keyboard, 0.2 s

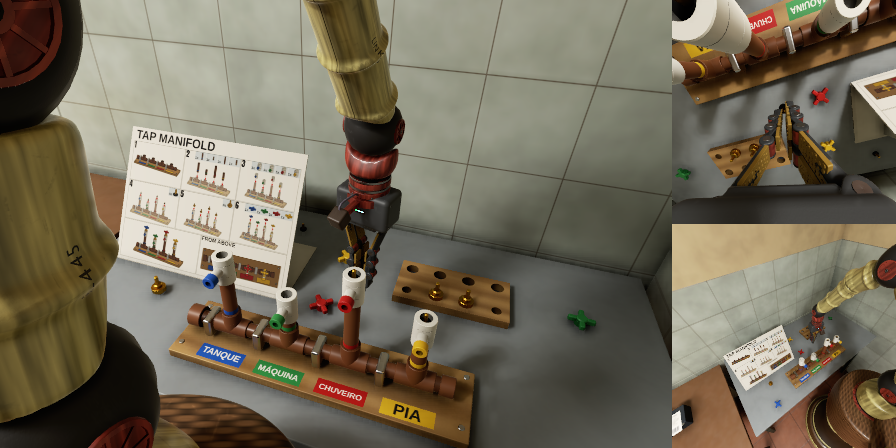R 57 505 575, 0 100 0, -84 0 55, 4. Base. Camera 638, 1 57 82, 100 -2 0

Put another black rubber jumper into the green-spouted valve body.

> a33 r26 s14 q1 x4
